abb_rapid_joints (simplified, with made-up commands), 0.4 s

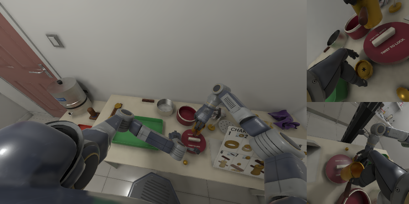R joints 16 69 -74 40 92 -109 -130, 506 -140 181, 0 0 -100, -91 41 0, 54, tips 15 9 125, 24 78 126, 6 79 125, -10 43 56, -22 42 50. L joints 8 47 -109 85 10 -82 109, 399 -28 41, 0 -1 -100, -99 -16 0, 88, tips 15 5 125, 24 -98 126, 6 -99 125, -10 -41 65, -21 -39 59. Torso joints 702. Base. Head 20 49. Camera 109 26 761, 62 23 -75, 35 -94 0
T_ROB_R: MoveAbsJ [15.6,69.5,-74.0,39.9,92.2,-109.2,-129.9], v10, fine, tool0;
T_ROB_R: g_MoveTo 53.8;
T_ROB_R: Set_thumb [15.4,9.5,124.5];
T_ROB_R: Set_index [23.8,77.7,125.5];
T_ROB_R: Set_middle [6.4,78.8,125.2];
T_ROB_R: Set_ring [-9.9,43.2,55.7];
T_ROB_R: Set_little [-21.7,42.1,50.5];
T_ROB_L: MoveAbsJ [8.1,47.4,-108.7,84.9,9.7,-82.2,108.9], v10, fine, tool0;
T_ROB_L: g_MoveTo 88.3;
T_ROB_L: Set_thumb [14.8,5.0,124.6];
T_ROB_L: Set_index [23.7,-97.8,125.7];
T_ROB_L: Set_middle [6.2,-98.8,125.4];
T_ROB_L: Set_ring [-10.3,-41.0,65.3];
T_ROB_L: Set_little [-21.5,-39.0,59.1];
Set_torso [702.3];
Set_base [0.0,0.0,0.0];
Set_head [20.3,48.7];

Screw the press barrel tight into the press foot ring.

T_ROB_R: MoveAbsJ [15.7,69.6,-73.9,40.3,92.3,-109.3,-129.5], v10, fine, tool0;
T_ROB_R: g_MoveTo 39.1;
T_ROB_R: Set_thumb [18.1,50.8,113.7];
T_ROB_R: Set_index [21.3,54.7,120.5];
T_ROB_R: Set_middle [6.1,58.5,119.1];
T_ROB_R: Set_ring [-10.2,42.6,56.0];
T_ROB_R: Set_little [-21.2,41.7,50.7];
T_ROB_L: MoveAbsJ [18.0,53.8,-109.6,101.0,14.0,-90.8,106.4], v200, fine, tool0;
T_ROB_L: g_MoveTo 88.9;
T_ROB_L: Set_thumb [14.7,5.0,124.6];
T_ROB_L: Set_index [23.7,-98.0,125.6];
T_ROB_L: Set_middle [6.2,-99.0,125.4];
T_ROB_L: Set_ring [-10.3,-39.9,66.3];
T_ROB_L: Set_little [-21.1,-39.0,59.3];
